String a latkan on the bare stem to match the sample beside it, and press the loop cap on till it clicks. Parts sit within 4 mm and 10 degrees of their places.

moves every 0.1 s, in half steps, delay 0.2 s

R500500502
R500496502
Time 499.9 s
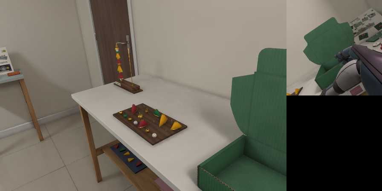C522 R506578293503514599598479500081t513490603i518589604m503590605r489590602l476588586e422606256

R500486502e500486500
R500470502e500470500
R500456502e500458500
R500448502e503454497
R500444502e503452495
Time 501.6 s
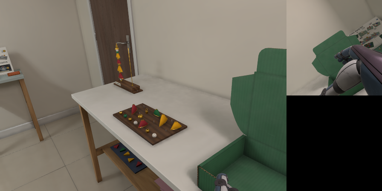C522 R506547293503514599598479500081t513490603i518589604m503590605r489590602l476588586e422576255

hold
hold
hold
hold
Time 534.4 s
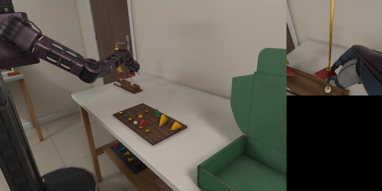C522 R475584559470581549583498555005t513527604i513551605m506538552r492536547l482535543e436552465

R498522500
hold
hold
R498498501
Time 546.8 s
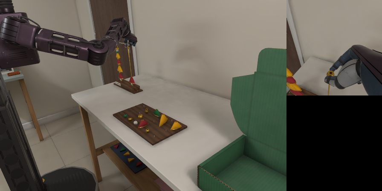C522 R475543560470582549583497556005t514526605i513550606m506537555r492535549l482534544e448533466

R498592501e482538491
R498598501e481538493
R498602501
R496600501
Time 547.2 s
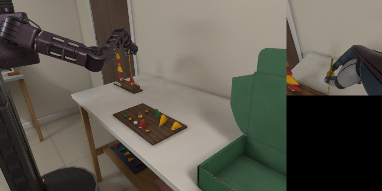C522 R475557560470582550582496556005t514526605i513550606m506537555r492535549l482534544e445540464

R496592501i501491497
R496584501t501510497i502489496
R498564500t501512497i502488496m500501499r500501499l500501499
R498544501t500513496i502487495
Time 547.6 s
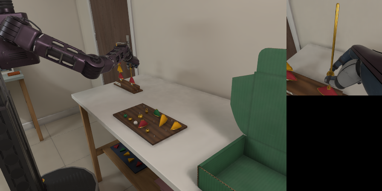C522 R475578561470582549582496557005t514526605i513550606m506537555r492535549l482534544e440548464

R498522501t501512497i502489496m500501498
Rt500508498i501492498m500500499
Rm500499500
Ri501492497m500499501r500499501l501499501
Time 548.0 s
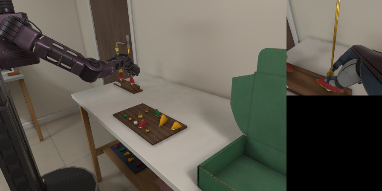C522 R475588561470582550583496556005t514526605i513549606m506538554r492536548l482535543e437551466

Rm500500502
Rt500504499i501496499m500500501
Rt500501500i500500501m500500499r500501499l500501499
Rt500498500i500502500
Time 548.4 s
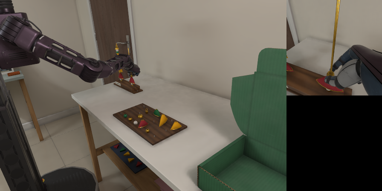C522 R475588560470582550583496556005t514526605i513550606m506537554r492535548l482534544e437551466

Rt500495500i499503500
Rt500490499i499511498m500500502r500500501l500499501
Rt499493499i499509499m500500504r500498503l500500503
Rt499498499i500505499r500499502l500499503
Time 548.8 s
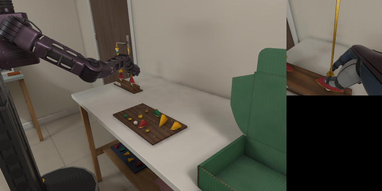C522 R475588560470582550583496556008t514523605i513552606m506537554r492536548l482535543e437551466

Rm499500505r500498503
Rt500502500m499500505r500498503l501498503
Ri500499500m500500502r500498503
R502496492m500500502r500500502l500499503
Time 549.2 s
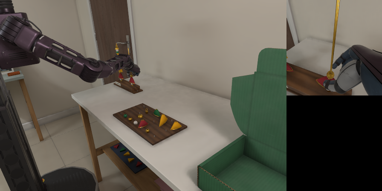C522 R475588560470582550583496556018t513518604i512560605m506537558r492534550l482534546e437551466

R511490480
R525482459r500500501l500500501
R536476439m500500501r500500501
R539476419500506500500
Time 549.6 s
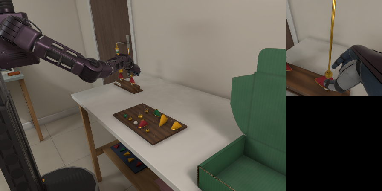C522 R476587559471582549583496556016t513519604i512559605m505537561r492533554l482532549e438551464

R533484405500518502500r499501501e505492417
R527490395500528502500
R524496391500532502500
R523498388500534500500
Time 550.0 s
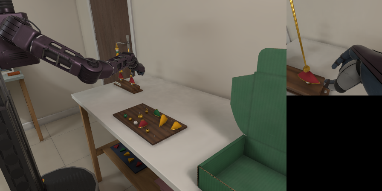C522 R484583543473582551586496552016t513519604i512559605m505536562r492533555l482532550e440549452

R523500388500534500500
R523500388500532502500
R523500388500532502500
R522500390500532502500
